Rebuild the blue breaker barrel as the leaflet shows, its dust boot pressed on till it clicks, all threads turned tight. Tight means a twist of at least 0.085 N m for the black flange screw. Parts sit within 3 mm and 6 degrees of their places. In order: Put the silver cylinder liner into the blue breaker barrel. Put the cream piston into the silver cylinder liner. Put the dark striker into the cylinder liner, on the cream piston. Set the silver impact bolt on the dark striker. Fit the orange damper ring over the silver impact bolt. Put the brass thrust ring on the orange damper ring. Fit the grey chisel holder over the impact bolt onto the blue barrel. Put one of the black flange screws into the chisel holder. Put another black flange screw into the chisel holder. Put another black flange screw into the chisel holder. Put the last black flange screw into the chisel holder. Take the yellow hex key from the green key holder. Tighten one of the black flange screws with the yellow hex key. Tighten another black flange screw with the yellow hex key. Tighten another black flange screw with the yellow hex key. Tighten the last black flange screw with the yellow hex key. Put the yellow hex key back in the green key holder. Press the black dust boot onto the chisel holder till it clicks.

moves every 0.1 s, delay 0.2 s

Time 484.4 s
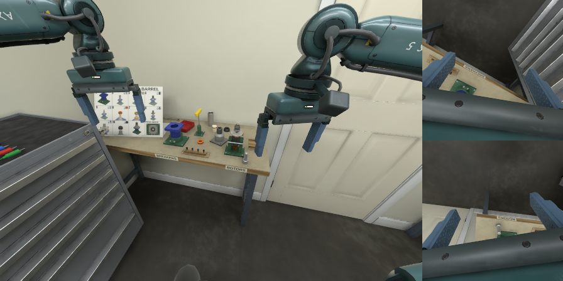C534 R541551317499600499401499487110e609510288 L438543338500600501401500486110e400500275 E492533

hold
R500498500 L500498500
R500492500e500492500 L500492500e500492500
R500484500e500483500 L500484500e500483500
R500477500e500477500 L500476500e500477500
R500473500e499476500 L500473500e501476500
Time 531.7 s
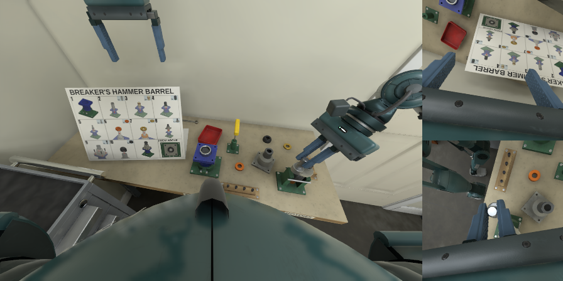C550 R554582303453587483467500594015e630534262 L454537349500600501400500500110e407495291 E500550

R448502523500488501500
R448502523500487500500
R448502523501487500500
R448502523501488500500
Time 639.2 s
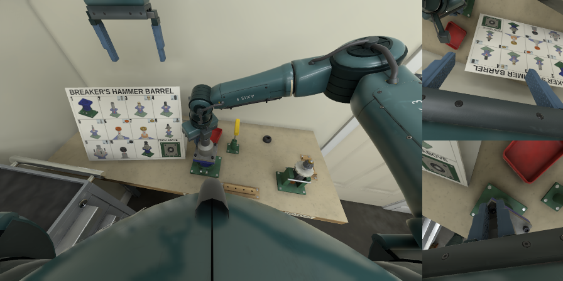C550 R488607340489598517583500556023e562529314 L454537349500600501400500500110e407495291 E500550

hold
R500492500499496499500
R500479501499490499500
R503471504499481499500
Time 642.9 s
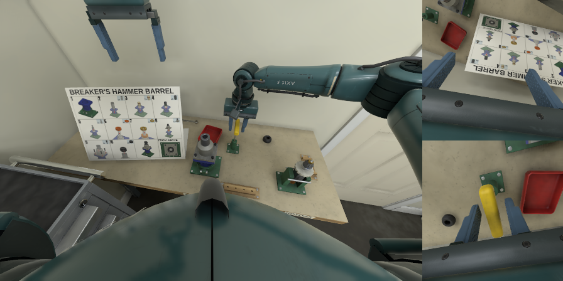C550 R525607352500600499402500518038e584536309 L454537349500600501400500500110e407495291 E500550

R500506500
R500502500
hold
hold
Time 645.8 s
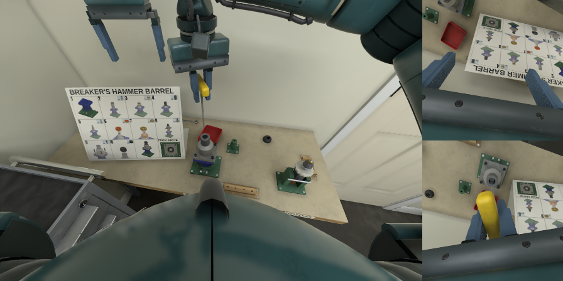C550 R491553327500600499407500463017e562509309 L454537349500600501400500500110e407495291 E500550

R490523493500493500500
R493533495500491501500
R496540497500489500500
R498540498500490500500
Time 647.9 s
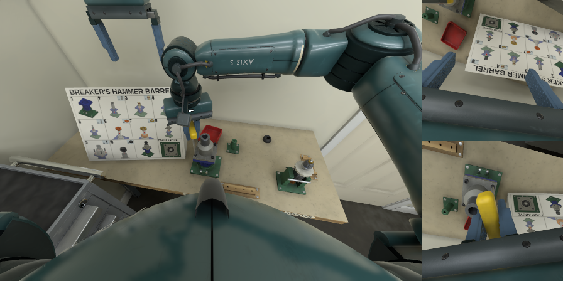C550 R486582323500600500400500503017e559521312 L454537349500600501400500500110e407495291 E500550

R500502500500557501500
R500502500500556500500
R500502500500557500500
R500502500500557500500e497489497
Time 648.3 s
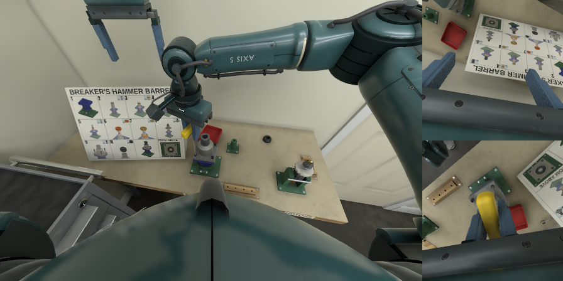C550 R486582323499600500435499576017e559518312 L454537349500600501400500500110e407495291 E500550

R500502500500557500500
R500502500500557500500
R501502501500557500500
R501502501500557500500e496488496
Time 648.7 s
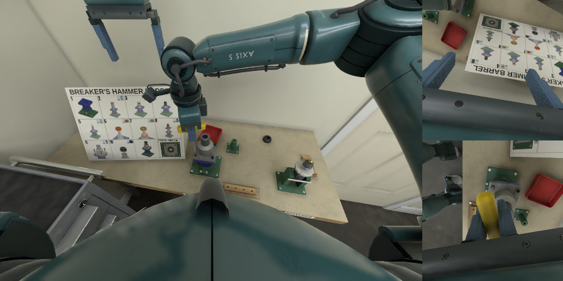C550 R485582323499600500501500600017e558514311 L454537349500600501400500500110e407495291 E500550

R501502501500557500500
R501502500500557500500
R501501500500557500500
R501501500500556499500
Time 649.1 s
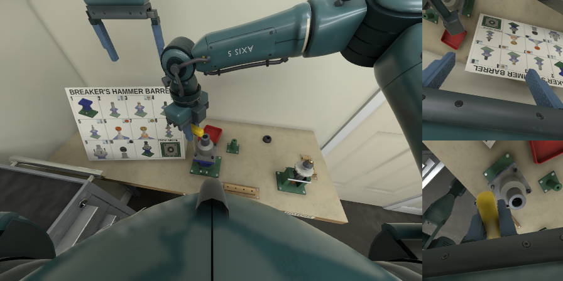C550 R485582324499600500574500567017e557509309 L454537349500600501400500500110e407495291 E500550

R501502500500556499500e492485493
R501501500500557499500
R501501500500557500500
R502501500500557500500
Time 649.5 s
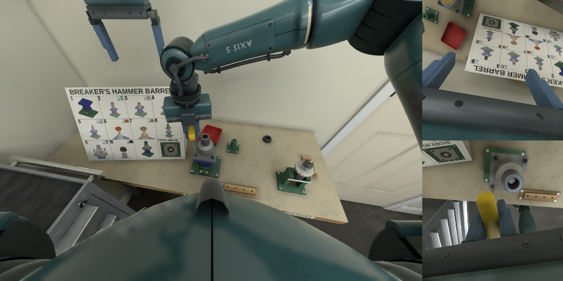C550 R485582324500600500598500482017e554503307 L454537349500600501400500500110e407495291 E500550

R502501500500557499500
R501501500500557499500
R501501500500553499500
R501497500501534499500
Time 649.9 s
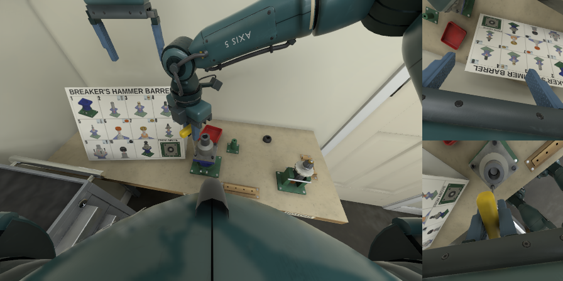C550 R486582324499600500562500421017e552498303 L454536349500600501400500500110e407495291 E500550

R501494501500509499500
R501493501500479499500
R500497500500457499500
R499499500500446499500
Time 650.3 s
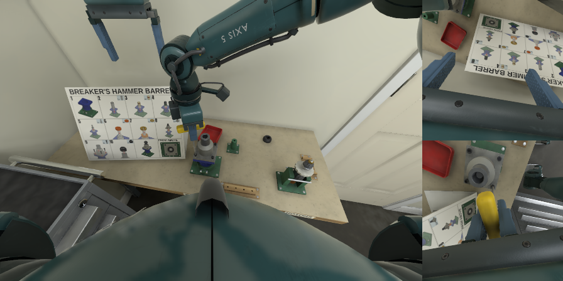C550 R486580324500600499531499405017e551496302 L454536349500600501400500500110e407494291 E500550

R499500500500444500500
R499500500500444500500
R499500500500444500500e506511506
R499500500500444500500
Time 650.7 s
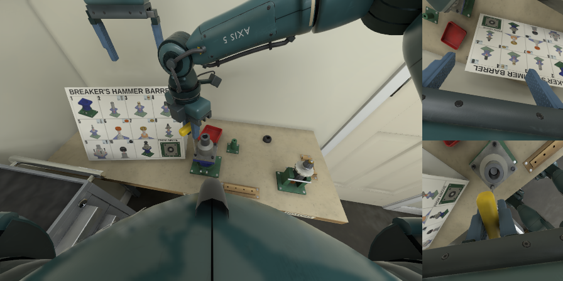C550 R486580323501600500588500453017e554502306 L454536349500600501400500500110e407495291 E500550

R499500500500444500500
R500500499500444499500
R500500499500444499500
R500500499499443499500
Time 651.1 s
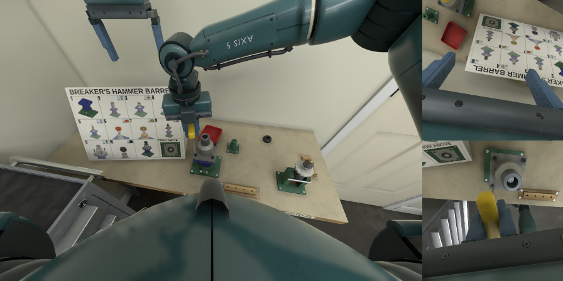C550 R485580324500600501595500532017e556507308 L454537349500600501400500500110e407495291 E500550

R500500500499443500500
R500500500500444500500
R500500500500444500500
R500500500500443499500e501509503
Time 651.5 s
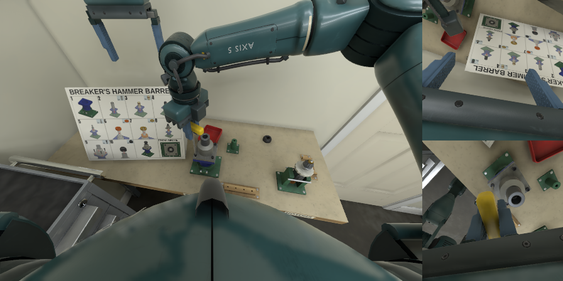C550 R486580323500600500541500591017e558513310 L454537349500600501400500500110e407495291 E500550

R500500500500443499500
R500500499500444500500
R500500499499444500500
R500500500500444499500
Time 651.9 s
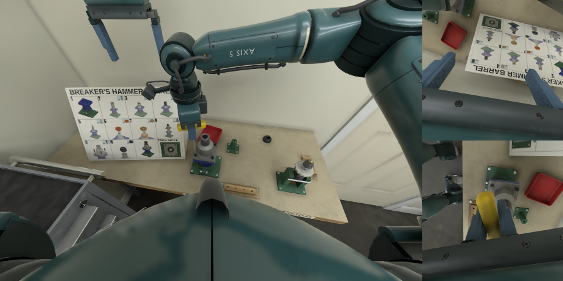C550 R486580323499600500453499588017e559517311 L454537349500600501400500500110e407495291 E500550

R500500500500443499500
R500500500500444499500e500505501
R500500500500444500500
R500500500500444500500
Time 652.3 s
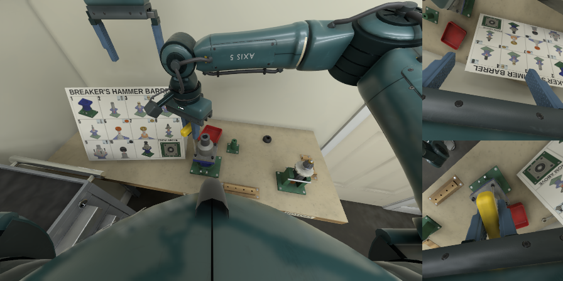C550 R486580323500600500407500536017e560520312 L454537349500600501400500500110e407495291 E500550

R500500500499443499500
R500499500500443499500
R500500500500447499500
R500500500500467500500
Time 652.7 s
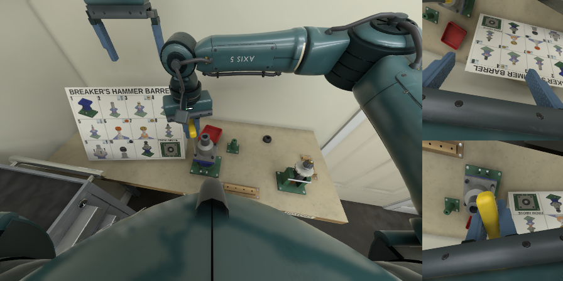C550 R486580323500600499415500447017e560523313 L454537349500600501400500500110e407495291 E500550

R500500500500487500500
hold
hold
R500504500
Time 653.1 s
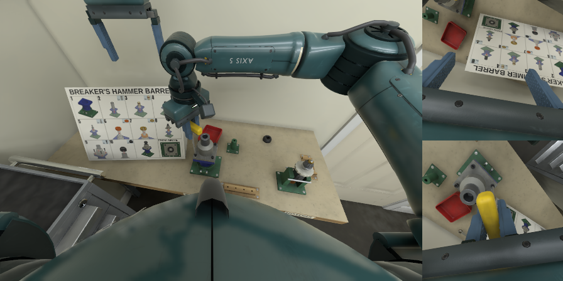C550 R486580323500600500434500425017e560525313 L454537349500600501400500500110e407495291 E500550

R500508500500503500500
R500507499500522500500
R500503500500543500500e500494499
R500502500500554500500
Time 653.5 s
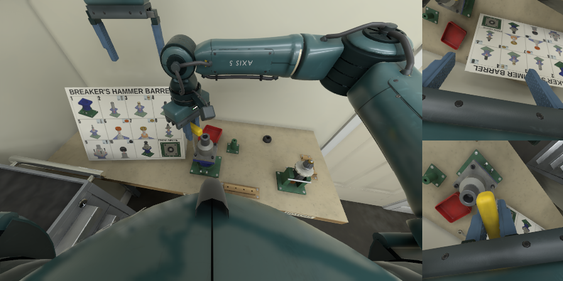C550 R486582323500600500426500433017e560525313 L454537349500600501400500500110e407495291 E500550

R500502500500557500500
R500502500500558500500
R500502500500558501500
R500502500500557500500e499491498
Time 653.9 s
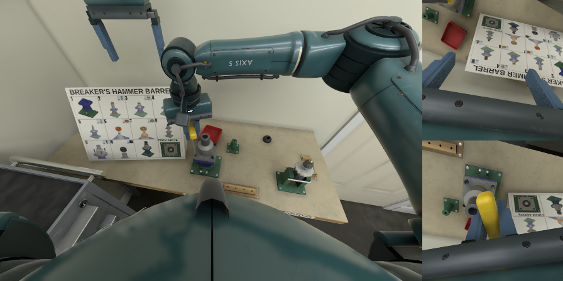C550 R486582323500600500400500495017e559523313 L454537349500600501400500500110e407495291 E500550

R500502500500557500500
R500502500500557500500
R500502500500557500500
R500502500500557500500
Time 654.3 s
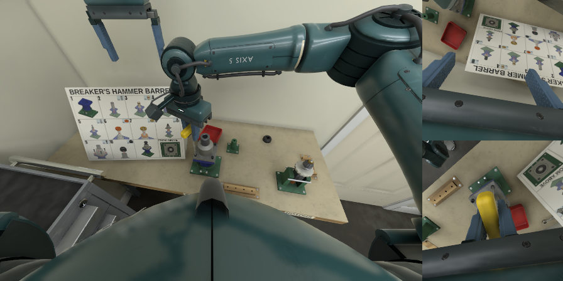C550 R485582323499600500428500570017e559519312 L454537349500600501400500500110e407495291 E500550

R501502500500557500500e498489497
R501502500500557500500
R501502501500557500500
R501502501500556500500
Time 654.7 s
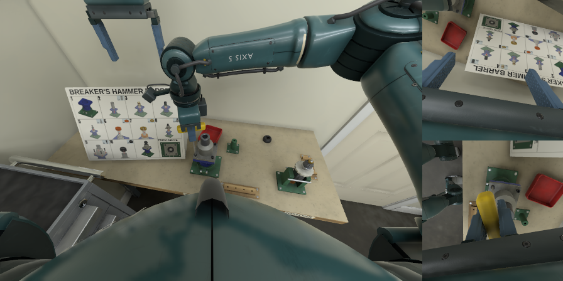C550 R485582323499600500512500599017e558515311 L454536349500600501400500500110e407495291 E500550

R501502501500557500500
R501502500500557500500
R501502500500557499500e494486495
R501502500500557499500
